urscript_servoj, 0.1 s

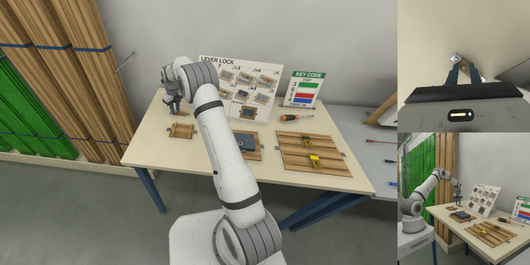R joints -13 50 68 0 61 -19, 718 155 905, 1 -1 -100, 54 -84 1, 26. Torso joints 477. Base. Camera 2 138 1506, 66 -11 -75, -16 -99 0
servoj([-0.2339, 0.8778, 1.1930, -0.0078, 1.0647, -0.3386])
rq_move(195)
set_torso([0.477])
set_base([0.000, 0.000, 0.0000])

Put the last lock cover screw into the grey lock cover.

servoj([-0.2347, 0.8759, 1.1953, -0.0079, 1.0645, -0.3379])
rq_move(255)
set_base([0.000, 0.000, -0.0001])
